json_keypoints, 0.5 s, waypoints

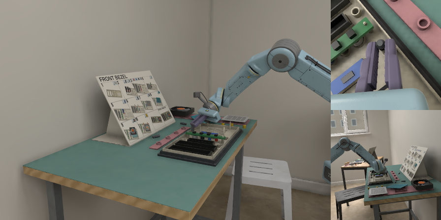R 685 -218 59, 73 46 -50, 54 -84 0, 10. Base. Camera 806 896 352, 0 -98 -21, -100 0 0
{"arm": {"points": [598.1, -273.7, 119.1, 677.3, -205.4, 58.5, 693.6, -230.8, 58.6]}, "base": [0.0, 0.0, 0.000]}

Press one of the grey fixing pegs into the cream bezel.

{"arm": {"points": [599.4, -274.3, 114.6, 679.8, -210.3, 51.8, 690.5, -227.2, 51.6]}}
